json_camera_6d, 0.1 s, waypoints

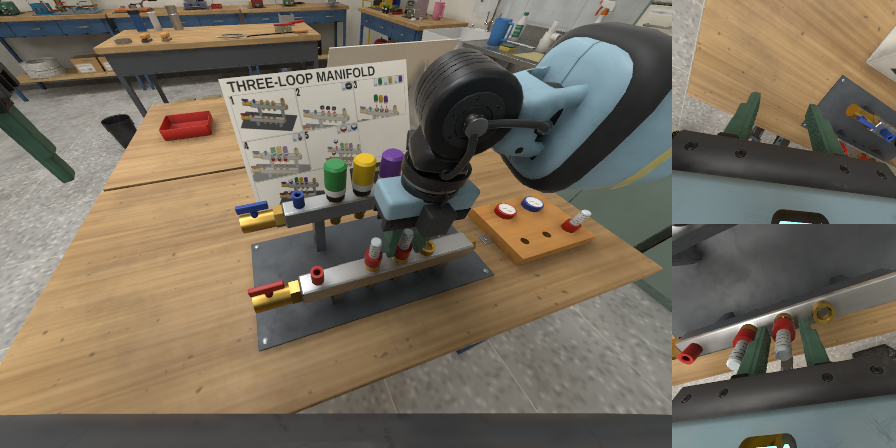R 106 34 351, -1 67 75, 98 -15 14, 36. L -329 -46 232, 0 66 75, 82 -42 38, 56. Base. Head 0 49. Camera 406, 0 -66 -75
{"right": {"position": [0.106, 0.034, 0.351], "rotation": [-0.202, -0.732, 0.650, 0.979, -0.145, 0.141], "gripper": 0.036}, "left": {"position": [-0.329, -0.046, 0.232], "rotation": [-0.569, -0.618, 0.542, 0.823, -0.425, 0.378], "gripper": 0.056}, "base": [0.000, 0.000, 0.000], "head": [-0.001, 0.850]}

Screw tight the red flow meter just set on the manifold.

{"right": {"position": [0.106, 0.034, 0.351], "rotation": [-0.198, -0.733, 0.651, 0.980, -0.142, 0.137], "gripper": 0.019}, "left": {"position": [-0.328, -0.046, 0.232], "rotation": [-0.569, -0.618, 0.542, 0.822, -0.425, 0.378], "gripper": 0.056}, "base": [0.000, 0.000, -0.001], "head": [-0.002, 0.843]}
